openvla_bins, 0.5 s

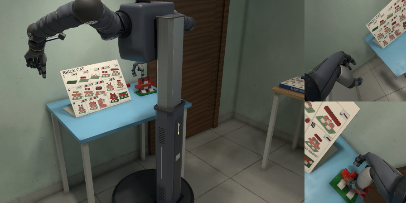R -100 -188 1945, 1 92 39, -76 -25 60, 57, tips 15 10 124, 23 83 125, 6 82 125, -10 40 66, -21 39 59. L -496 -126 1208, 1 92 39, 58 31 -75, 31, tips 15 -15 124, 15 -78 125, 6 -43 74, -10 -40 66, -21 -40 59. Base. Camera 722, -1 -92 -39

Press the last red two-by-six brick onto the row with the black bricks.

120 137 101 127 60 99 110 128 134 128 128 125 128 128 125 128 128 128 127 128 128 128 128 128 128 128 128 128 82 128 128 128 128 128 128 128 128 128 128 128 128 128 128 128 128 128 128
